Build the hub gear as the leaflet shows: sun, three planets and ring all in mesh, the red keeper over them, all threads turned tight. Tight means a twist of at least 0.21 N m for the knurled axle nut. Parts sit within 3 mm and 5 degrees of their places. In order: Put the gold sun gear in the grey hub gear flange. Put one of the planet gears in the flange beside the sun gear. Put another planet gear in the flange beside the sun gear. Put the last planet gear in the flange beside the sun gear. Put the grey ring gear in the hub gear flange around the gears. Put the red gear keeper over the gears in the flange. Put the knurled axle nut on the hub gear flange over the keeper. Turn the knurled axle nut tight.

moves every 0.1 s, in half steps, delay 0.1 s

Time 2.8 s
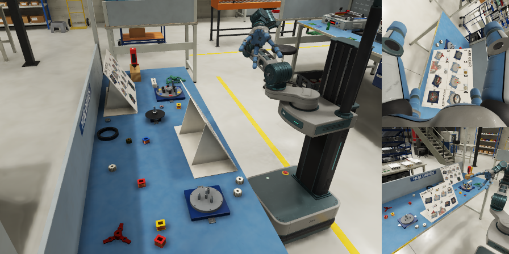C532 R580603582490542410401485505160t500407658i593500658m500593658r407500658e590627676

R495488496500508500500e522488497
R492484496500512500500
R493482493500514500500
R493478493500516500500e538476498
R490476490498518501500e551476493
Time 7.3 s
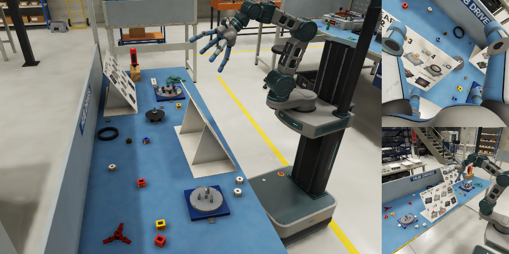C532 R515599555430567477481513597160t500407658i593500658m500593658r407500658e626579588

B537502566
B540503570
B543503574
R502500499 B544503576
B544503576
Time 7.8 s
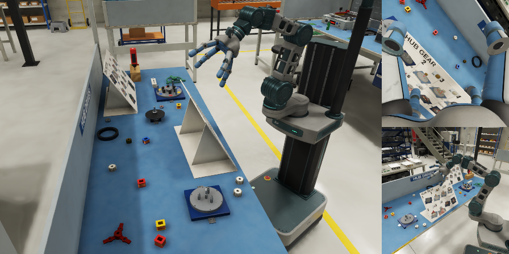C532 R515599508438567460457513589160t500407658i593500658m500593658r407500658e615579568

B544503577
B543503574
B540503570
B537503564
R501498502498500501500 B533502557
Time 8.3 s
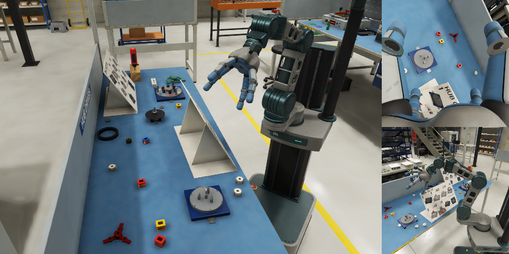C532 R529599457452567444433513573160t500407658i593500658m500593658r407500658e607579543

B528502548
R500500503 B523501539
B518501530
R498500504 B512501519
B505501510
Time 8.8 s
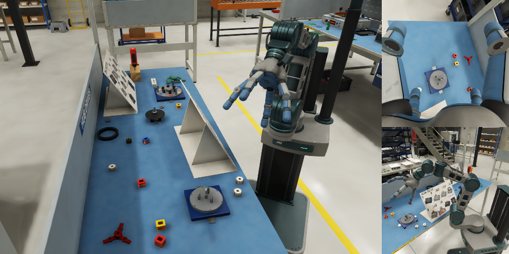C532 R545599428462567436421513560160t500407658i593500658m500593658r407500658e607580527

R498498504
hold
hold
hold
hold
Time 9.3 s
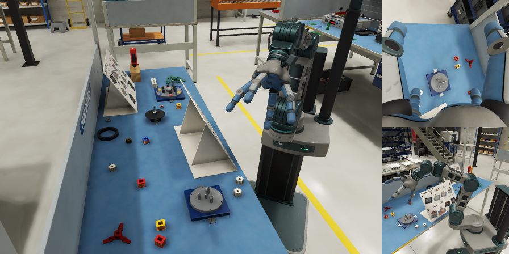C532 R546599426463567435420513559160t500407658i593500658m500593658r407500658e607580526

hold
hold
B500500498
B502500492
B504500483
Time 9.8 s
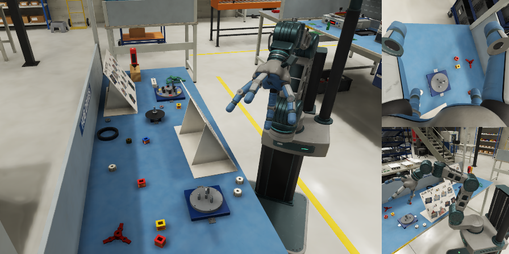C532 R546599426463567435420513559160t500407658i593500658m500593658r407500658e607580526

B506500472
R496500501 B508500462
R497500502 B510500453
B512499445
B513499437
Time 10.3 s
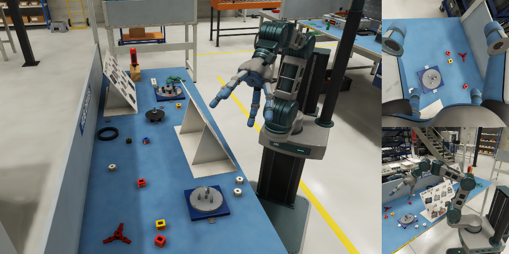C532 R530599432456567440427513567160t500407658i593500658m500593658r407500658e601580524

B515499431
R498500501 B516499426
B517499421
R498500501 B518498418
B518498416
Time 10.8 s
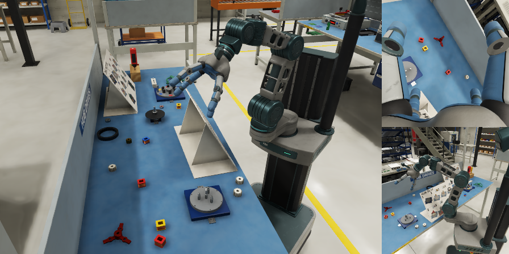C532 R496599453442567453447513584160t500407658i593500658m500593658r407500658e589580523

R498500501 B518498417
B518498419
B517498421
B516498424
B516498430
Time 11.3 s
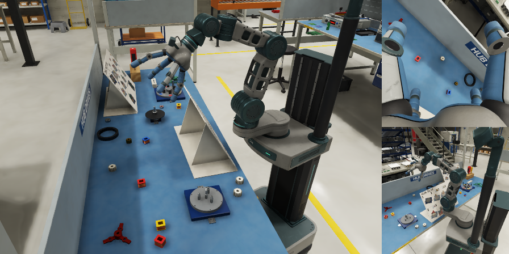C532 R464599487431567472474513596160t500407658i593500658m500593658r407500658e574580527

B515499436
B513499444
R502500499 B511499451
B509499460
R500500497 B507499469
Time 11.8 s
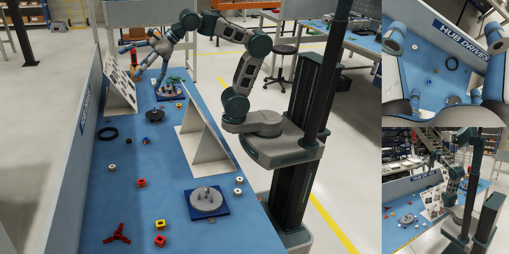C532 R448599517427567488496513599160t500407658i593500658m500593658r407500658e563580532

B505499479
R502498499 B503499489
R500498497
hold
R502500499
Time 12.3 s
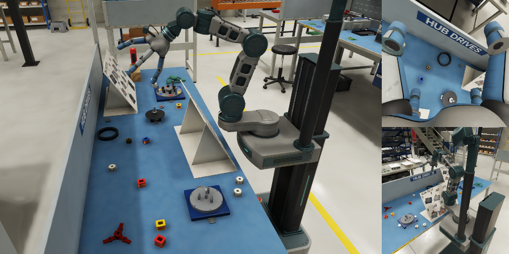C532 R444599530426567495504513599160t500407658i593500658m500593658r407500658e560580534

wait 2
B500500500
Ri505500498r495500498
Ri514500493r486500493
Ri519500489r481500489
Ri520500488r480500488
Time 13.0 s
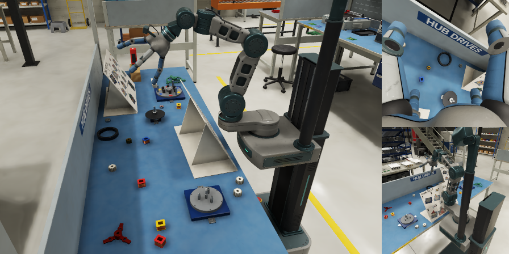C532 R444599529426567495504513599160t500407658i598500655m500593658r402500655e560580534

Ri517500488r482500488
Ri513500490r487500490
hold
hold
R490512503506494491500t500504500m500496500
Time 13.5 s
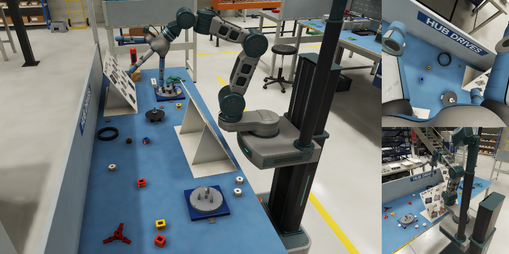C532 R444599529426567495504513599160t500407658i623500639m500593658r377500639e560580534

R480526507511488485500t500512500m500488500
R470538509517484478500t500512500
R468542510517482476500t500511499m500489499
R469550508517482473500t500511500m500489500
R467560509516480474500t500512500m500489500
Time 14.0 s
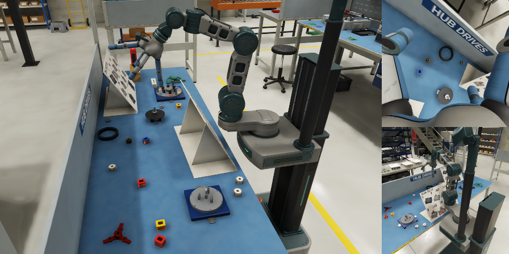C532 R439606531437577495495502600141t500421658i624500638m500581658r376500638e549577535

R469568508516478474500t500512500m500488500
R470572509514478475500t500511500m500489500
R471578508514478475500t500512500m500489500
R470582506513478474500t500512500m500489500
R470590506510478473500t500512500m500489500
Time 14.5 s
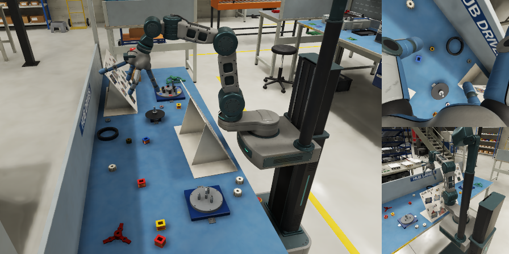C532 R432625533458591497474492596105t500439658i624500638m500564658r376500638e530578536

R471598508509478474500t500512500m500488500
R474602509508476477500t500512500m500488500
R477602506508478477500t500512500m500488500
R479604505507480478500t500513500m500487500
R481606504505480479500t500506500m500487500
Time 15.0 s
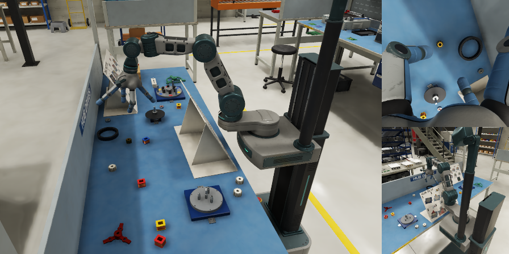C532 R425651535482598498453493588068t500459658i624500638m500546658r376500638e509586536

R485606503504482482500m500496500
R490600503502486486500t500508498i499500501m500490497r501500501
R493584500502490489500t500502500i500500499m500496500r500500499
R494566502501492492500t500506498i499500501m500489497r501500501
R496536501t500498501i501500499m500500501r499500499
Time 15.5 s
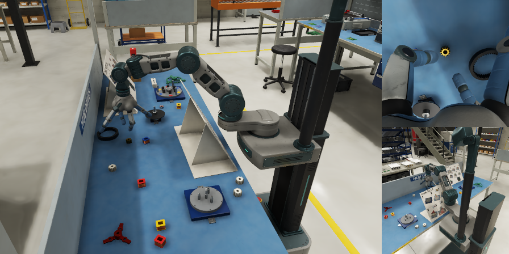C532 R422677536498600500440499580043t500470657i624500639m500532657r377500639e494598536

R500512500
Rt500497501
hold
hold
R500520500
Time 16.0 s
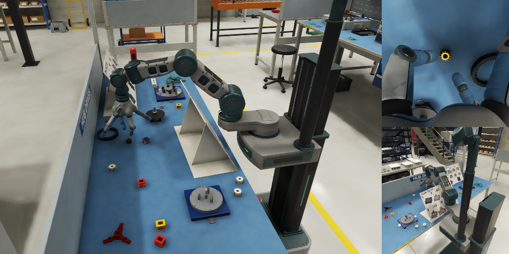C532 R422682536500600500438500578045t500468658i625500638m500532657r375500638e492600536

R501538502
R498548501
R498544501
R500540500
R502532499
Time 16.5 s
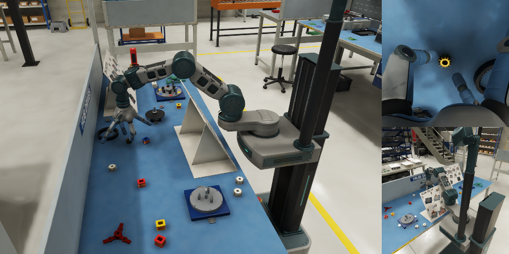C532 R422691536500600500438500579045t500468658i625500638m500532658r375500638e490603536

R500518500
hold
hold
Rt500505500m500495500
hold
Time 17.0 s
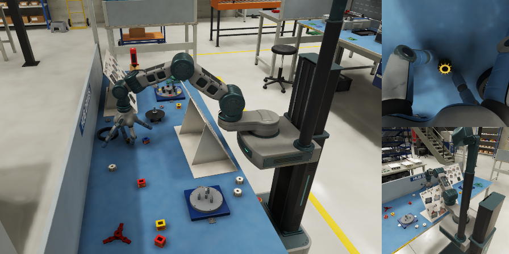C532 R422695536500600500438500579045t500468658i625500638m500532658r375500638e489604536

Rt500505500m500495500
Rt500505500m500495500
Rt500505500m500495500
Rt500505500m500495500
Rt500505500m500495500
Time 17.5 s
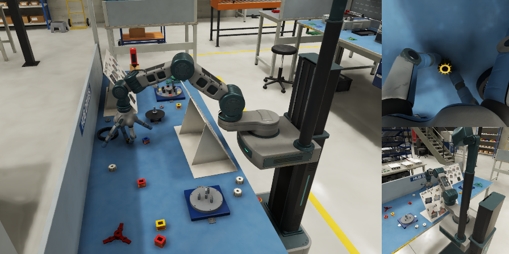C532 R422695536500600500438500579029t500476658i625500638m500525658r375500638e489604536

Rt500505500m500495500
Rt500501499m500499499
Rt500506496i498500502m500490495r502500502
Rt500511494i495500505m500482491r505500505
Rt500515493i493500506m500477488r507500506
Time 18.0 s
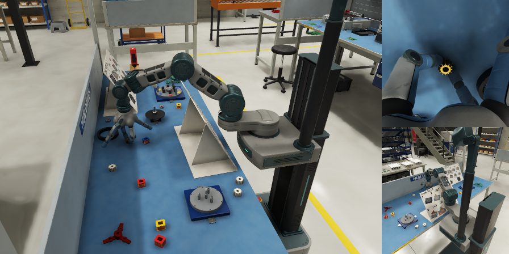C532 R422695536500600500438500579021t500480657i624500639m500521657r376500639e489604536

Rt500514493i493500506m500478488r507500506
Ri493500505r507500505
Rt500513494i493500505r507500505
Ri493500505r507500505
Ri493500505r507500505
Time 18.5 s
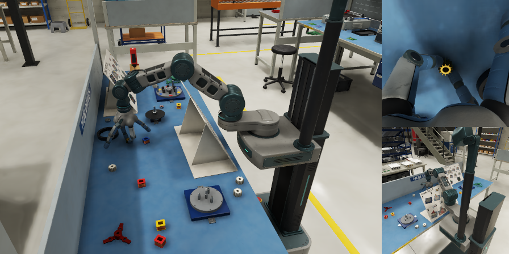C532 R422695536500600500438500579020t500481656i613500647m500520657r387500647e489604536

Ri493500505r507500505
R500480500
R502448499
R505416497500498503500i501500500r499500499
R507398493499496508500
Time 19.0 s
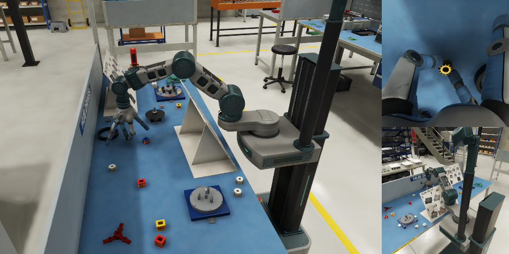C532 R422688536499600500438499578020t500481657i605500653m500520657r395500653e490602536

R513392488499494516500i502500498r499500499
R522394479501492522500i503500498r503500501
R529400472500488527500
R533410467500484532500r505500503
R534420466502484533500r506500503
